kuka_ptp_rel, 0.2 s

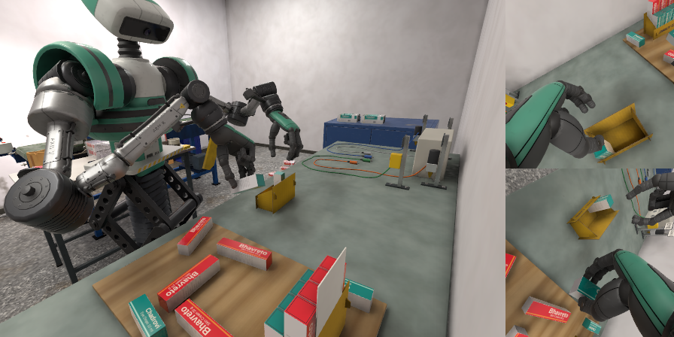R joints 27 43 -27 134 43 -96 -27, 404 -176 151, 30 -44 -85, 40 87 -31, 23, tips 15 28 124, 24 66 125, 7 66 125, -10 43 56, -22 42 51. L joints 52 39 -51 114 53 -74 39, 472 39 160, -10 -20 -97, -91 40 1, 47, tips 15 -16 124, 24 -78 125, 6 -78 125, -10 -41 63, -22 -40 56. Torso joints 333. Base. Camera 591 -684 376, -27 90 -33, 96 27 -5

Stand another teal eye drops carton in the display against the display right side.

R: PTP_REL {A1 6.58, A2 -5.62, A3 -15.88, A4 0.39, A5 -20.51, A6 -0.14, A7 1.29}
R: GRIP(8.4)
L: PTP_REL {A1 7.93, A2 -9.16, A3 0.26, A4 -11.35, A5 7.51, A6 -6.83, A7 -2.93}
L: GRIP(47.1)
